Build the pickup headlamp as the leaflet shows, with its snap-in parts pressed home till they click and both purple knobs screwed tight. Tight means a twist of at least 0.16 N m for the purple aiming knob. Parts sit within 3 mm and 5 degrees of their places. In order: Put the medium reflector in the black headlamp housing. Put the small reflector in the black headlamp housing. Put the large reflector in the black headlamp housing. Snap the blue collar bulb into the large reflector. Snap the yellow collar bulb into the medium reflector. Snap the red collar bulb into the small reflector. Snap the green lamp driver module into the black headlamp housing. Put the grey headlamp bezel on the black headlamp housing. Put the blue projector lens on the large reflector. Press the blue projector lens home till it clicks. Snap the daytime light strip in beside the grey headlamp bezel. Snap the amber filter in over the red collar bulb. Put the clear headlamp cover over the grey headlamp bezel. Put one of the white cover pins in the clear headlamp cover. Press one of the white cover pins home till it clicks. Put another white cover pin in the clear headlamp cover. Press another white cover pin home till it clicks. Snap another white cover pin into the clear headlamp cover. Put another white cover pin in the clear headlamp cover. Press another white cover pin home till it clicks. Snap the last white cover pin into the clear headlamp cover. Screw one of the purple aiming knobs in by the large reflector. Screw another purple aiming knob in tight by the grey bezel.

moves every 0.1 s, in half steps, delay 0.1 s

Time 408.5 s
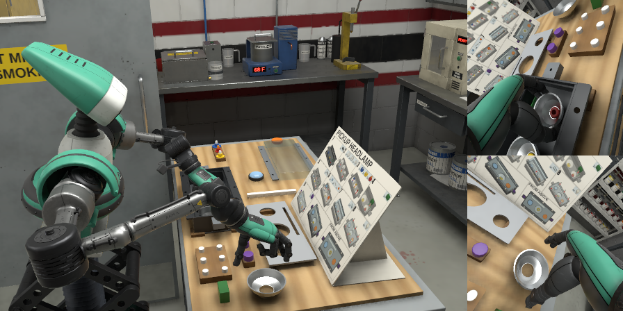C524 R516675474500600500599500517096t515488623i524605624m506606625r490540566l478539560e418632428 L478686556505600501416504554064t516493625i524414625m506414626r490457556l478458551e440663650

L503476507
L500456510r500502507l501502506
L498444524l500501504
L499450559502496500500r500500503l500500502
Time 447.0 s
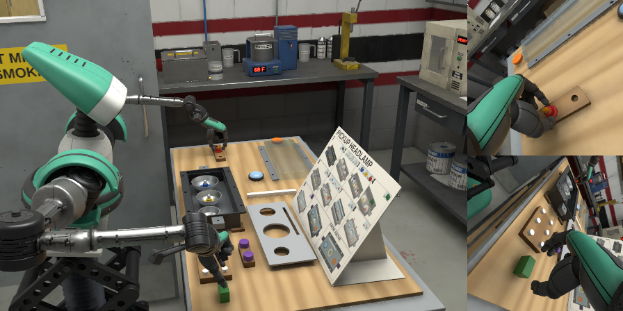C524 R490679471534594505484500599056t515511624i524582625m507582625r490540566l479539560e400622428 L482690690500600500401500484013t515473624i515433626m506457574r490460566l479461559e374630681

L500500500
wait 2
L498498500t500496500i500506500
L498496498
Li500506500
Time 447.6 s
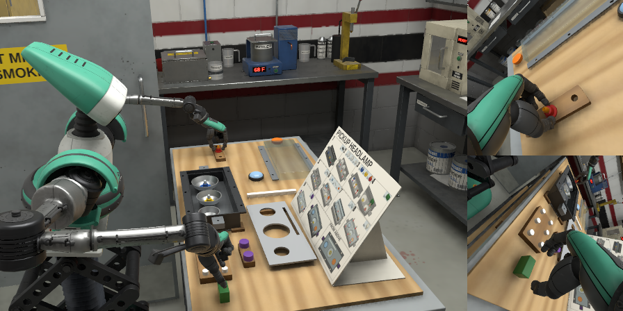C524 R490679471534594505484500599056t515511624i524582625m507582625r490540566l479539560e400622428 L482690690500600500401500484008t515470624i515437626m506457574r490460566l479461559e373629681

Lt500497501i501506500
Lt500497500i501506500
Lt500499500i500503499
Lt501492497i501510496m500500498r500500499l500500499
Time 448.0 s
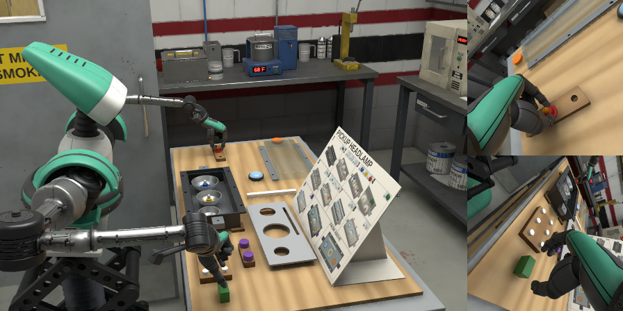C524 R490679471534594505484500599056t515511624i524582625m507582625r490540566l479539560e400622428 L482690690500600500401500484006t515469625i516440627m506457574r490460566l479461559e373629681

Lt502484494i503517493m500500497r500500497l501500497
Lt502478492i504521491
Lt502479493m500500497r500500497
Li503521491m500500497r500500497l501500498
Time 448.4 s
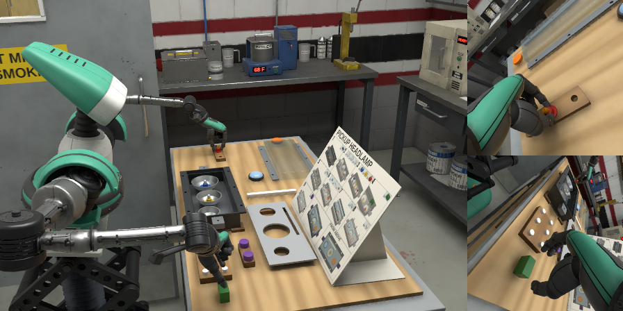C524 R490679471534594505484500599056t515511624i524582625m507582625r490540566l479539560e400622428 L482690690500600500401500484004t515468624i517441625m506456572r490460563l479461557e374629681

L500492500m500500497r500500497l500500498
L500482500t503480493m500500497r500500497l500500498
L498472500m500500497r500500497l500500498
L498466500
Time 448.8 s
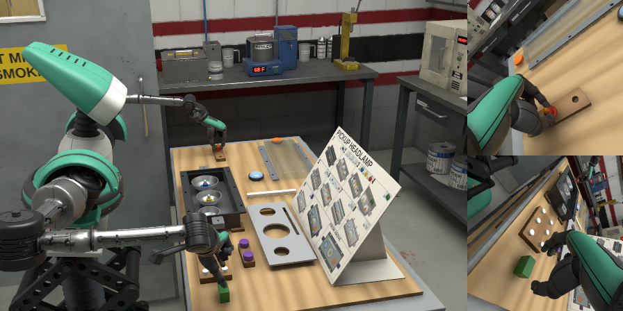C524 R490679471534594505484500599056t515511624i524582625m507582625r490540566l479539560e400622428 L482687690500600500401500484004t515468624i516442625m506456568r491460560l479461554e373629681

L499456492m500500497r500499498l500499498
L500442476e498500500
L499440447498506500500i503520492m500500497r499499498e494500499
L498452415500512500500e498502500
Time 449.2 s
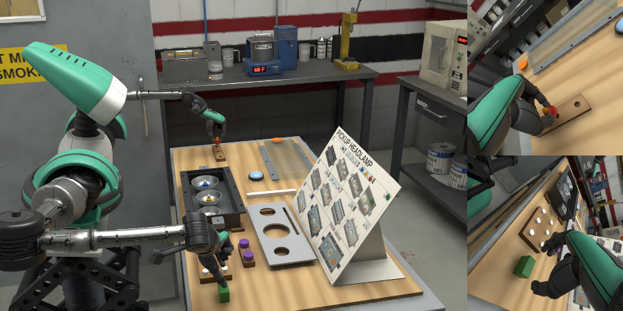C524 R490679471534594505484500599056t515511624i524582625m507582625r490540566l479539560e400622428 L482676685501600500401501485004t515468624i516442625m506456565r490459558l479460552e372628680

L497470394500516502500m500499498r499499499l500499499
L498478386500518502500
L498486386500520502500
L497490384500520500500t504479493r500498499l500499499
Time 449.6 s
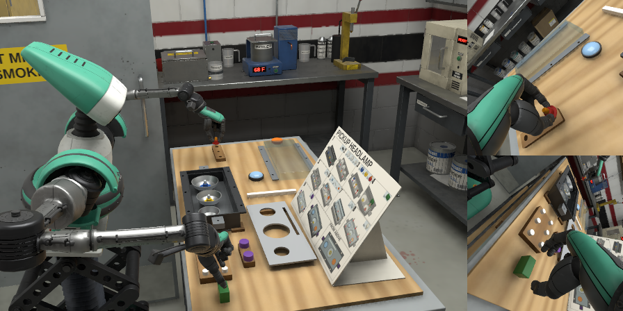C524 R490679471534594505484500599056t515511624i524582625m507582625r490540566l479539560e400622428 L481671663500600501400500497004t515468624i516442625m506455563r490459557l478459551e373629681

L497492384498522500500
L497494384498522500500
L498496386500522502500
L499498384500522500500
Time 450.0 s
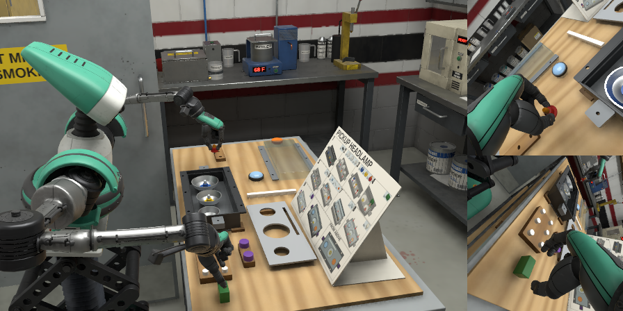C524 R490679471534594505484500599056t515511624i524582625m507582625r490540566l479539560e400622428 L480670643500600500400500510004t516468624i516441625m506455563r490457556l478458551e378633682

L499500384498524500500
L497500384498524500500
L497502384500524502500e590548484
L499502384500522502500
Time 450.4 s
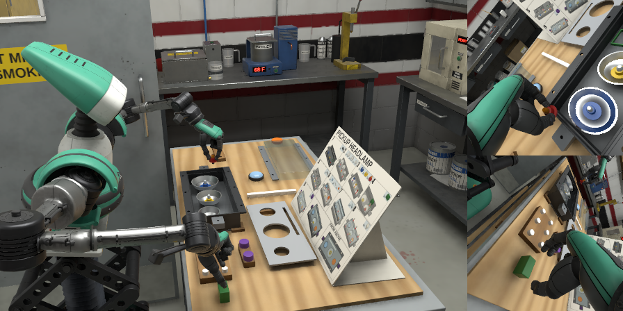C524 R490679471534594505484500599056t515511624i524582625m507582625r490540566l479539560e400622428 L479670617500600500404500528004t516468624i516441625m506455563r490457556l478458551e397646681

L499504384500522500500
L497506384500522500500
L497508384500522500500
L497508384500522500500
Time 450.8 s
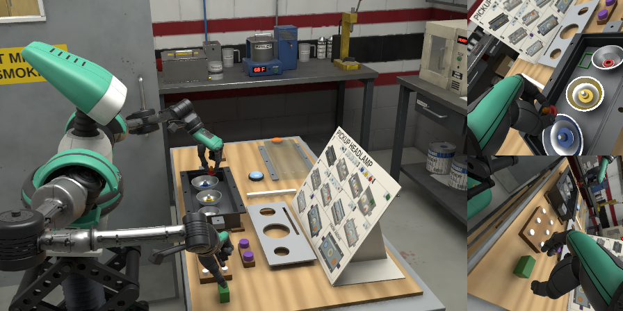C524 R490679471534594505484500599056t515511624i524582625m507582625r490540566l479539560e400622428 L479671593500600500409500542004t516468624i516441625m506455563r490457556l478458551e417654672

L498510386498520500500t502480493e587520439
L498514386498520500500e582516434
L496520388500518500500e576516429
L496526388500516500500e567518424
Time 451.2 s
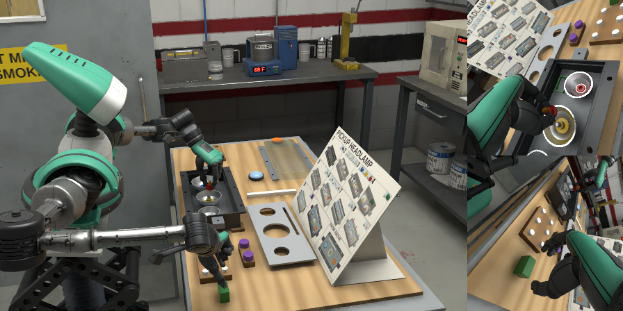C524 R490679471534594505484500599056t515511624i524582625m507582625r490540566l479539560e400622428 L478674570500600500416500554004t516468624i516441625m506455563r490457556l478458551e434658659

L497534406498510498500
L499544433498506498500
L498540463
L500520486
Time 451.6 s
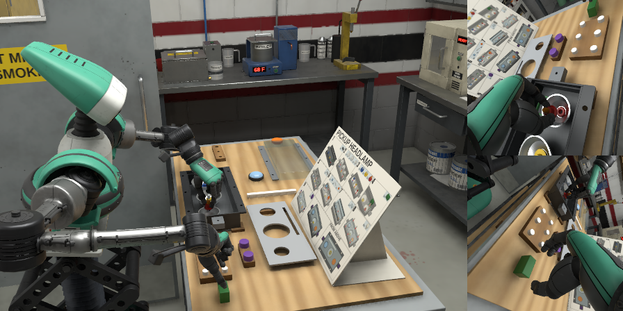C524 R490679470534594505484500599056t515511624i524582625m507582625r490540566l479539560e400622428 L478681555500600500419500559004t516468624i516441625m506455563r490457556l478458551e441662649

hold
L500500502
hold
hold
L500506500498500502500
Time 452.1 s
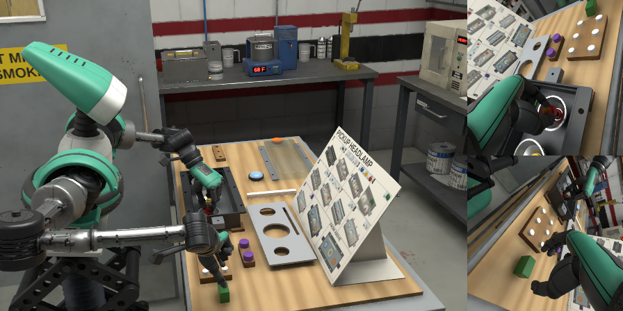C524 R490679471534594505484500599056t515511624i524582625m507582625r490540566l479539560e400622428 L478682555500600500419501559004t516468624i516441625m506455563r490457556l478458551e441662649

L500512500
L500518500498500502500
L500518500t501480493
L500516500
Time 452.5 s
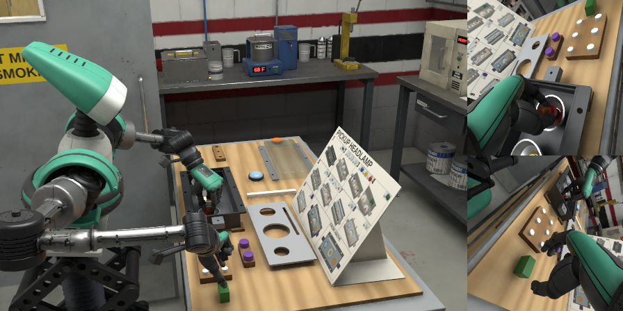C524 R490679471534594505484500599056t515511624i524582625m507582625r490540566l479539560e400622428 L478685555499600498419500559004t516468624i516441625m506455563r490457556l478458551e439664649

L500512500
hold
hold
L498500500
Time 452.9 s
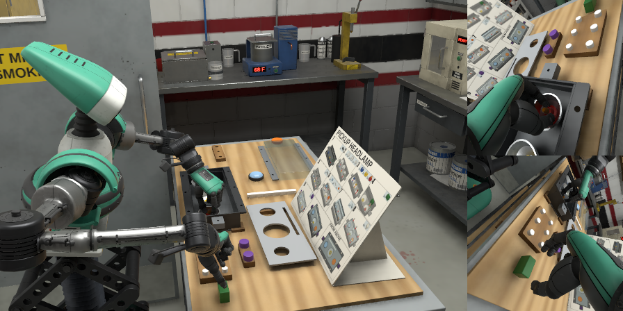C524 R490679471534594505484500599056t515511624i524582625m507582625r490540566l479539560e400622428 L478687555499600498419501559004t515468624i516441625m506455563r490457556l478458551e439665650

hold
hold
L500506500
L500512502
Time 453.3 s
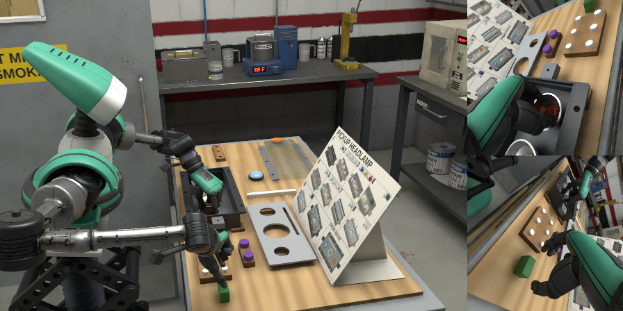C524 R490679471534594505484500599056t515511624i524582625m507582625r490540566l479539560e400622428 L478687554499600498419501559004t515468624i516441625m506455563r490457556l478458551e439665650

L500516502
L498518502
L498522502
L498526502
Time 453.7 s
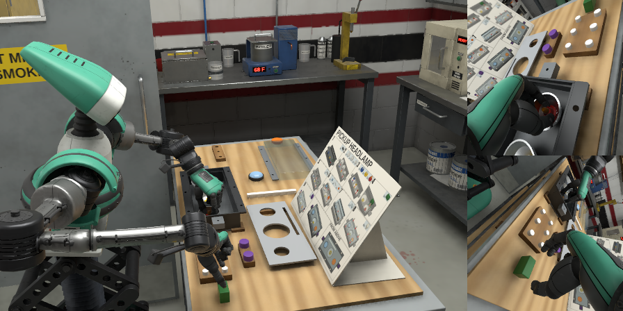C524 R489679471534594505484500599056t515511624i524582625m507582625r490540566l479539560e400622428 L478688554500600498419502559004t515467624i516441625m506455563r490457556l478458551e438666650

Li504522491
hold
L500512502
L500502502
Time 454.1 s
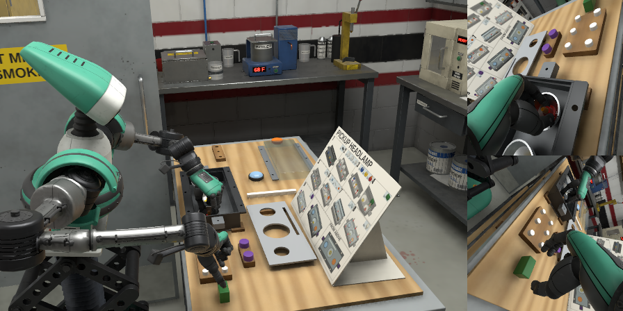C524 R489679471534594505484500599056t515511624i524582625m507582625r490540566l479539560e401622428 L477688554501600497419502559004t515467624i516441626m506455563r490457556l478458551e438666650

hold
L500502500
hold
hold
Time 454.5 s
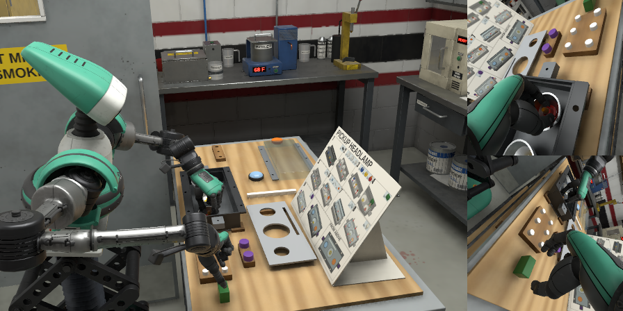C524 R490679471534594505484500599056t515511624i524582625m507582625r490540566l479539560e400622428 L478688554500600498419501559004t515467624i516441626m506455563r490457556l478458551e438666650

hold
L500500502t501490497i502511496
L500498502t500499500i500499500
L500498500t500501500
L500496500t500502500i500499500
L500490500t500502500i500499500
L500480502t500502500i499498500
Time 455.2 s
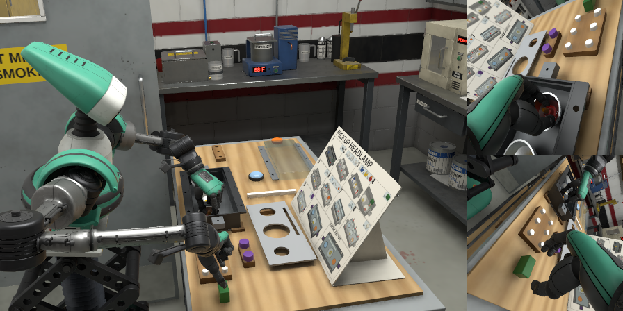C524 R490679471534594505484500599056t515511624i524582625m507582625r490540566l479539560e400622428 L478687555499600498419501559008t515470624i516439626m506455563r490457556l478458551e439665649

L503458507
L508438515t500500499i499497500m500500502r500501501l500501501
L523438544500502500500t500499500m500499504r500501502l501503503
L539450573500506500500m500500505r500502506l500501504
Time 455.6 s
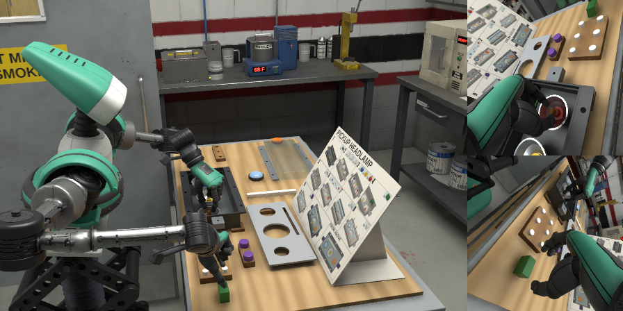C524 R490679471534594505484500599056t515511624i524582625m507582625r490540566l479539560e400622428 L479678557500600498419501559010t515471624i515436626m506455564r490458556l478458551e440661651

L547468595500510500500t500500501m500501507r500501504l501502504e460474558
L550480601500510500500i500501499r500503504l501501505
L552490602500510500500m500500503r500502503l501501504
L553496600500512500500m500500502r500501503l500500504
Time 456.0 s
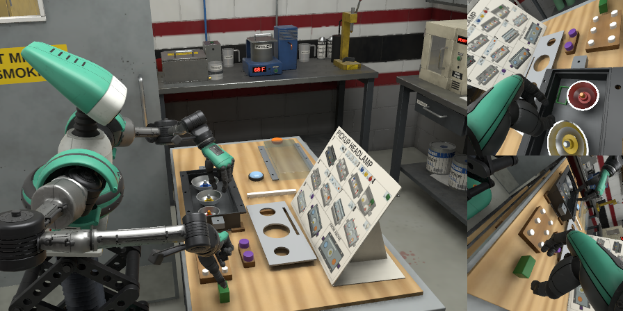C524 R490679471534594505484500599056t515511624i524582625m507582625r490540566l479539560e400622428 L489673575500600498423501564010t515471625i515435625m506456571r490460562l479461557e431657662

L552500602502512500500m500500502l500500502
L552502602502512500500r500499502
L552504602500510498500m500500502
L551506599500510498500
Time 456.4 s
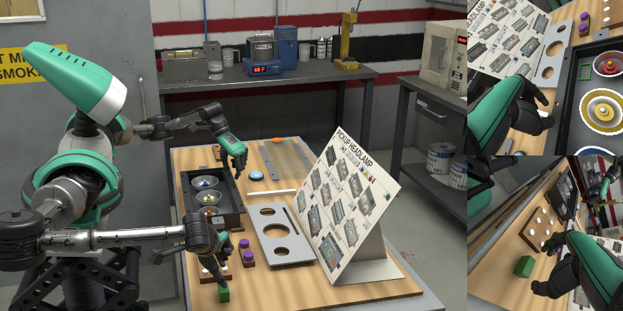C524 R490679471534594505484500599056t515511624i524582625m507582625r490540566l479539560e400622428 L499673596499600499429500570009t515471625i515436625m507456573r490460565l478461559e425656667

L550508601500510498500r500500501
L551512599502512500500
L551518599502510500500
L550522593502508498500
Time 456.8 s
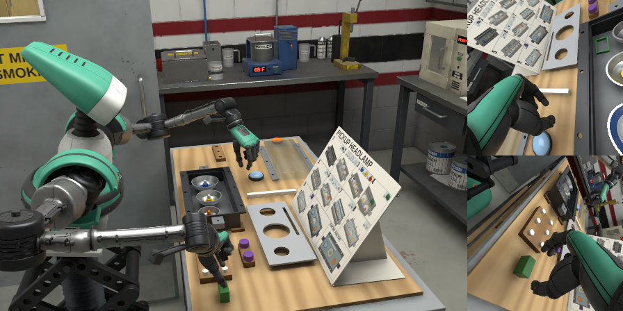C524 R490679471534594505484500599056t515511624i524582625m507582625r490540566l479539560e400622428 L510675616500600499434500575009t515471625i515436625m507456574r490460566l479461559e424655668

L540530577500506498500
L527534555
L514524529
L505510509
